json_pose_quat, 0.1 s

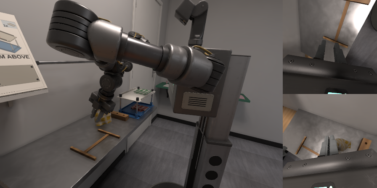R 547 -87 264, 67 22 -71, 31 -95 0, 2. L 485 147 180, 41 -13 -90, -86 27 -43, 24. Base. Camera 216 726 487, 10 -96 -28, -99 -12 7
{"right": {"position": [0.547, -0.087, 0.264], "rotation": [0.061, -0.912, -0.146, -0.379], "gripper": 0.002}, "left": {"position": [0.485, 0.147, 0.180], "rotation": [0.129, -0.578, 0.786, -0.176], "gripper": 0.024}, "base": [0.000, 0.000, 0.000]}

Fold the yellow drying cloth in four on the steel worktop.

{"right": {"position": [0.542, -0.082, 0.295], "rotation": [0.074, -0.900, -0.164, -0.397], "gripper": 0.003}, "base": [0.000, 0.000, 0.001]}
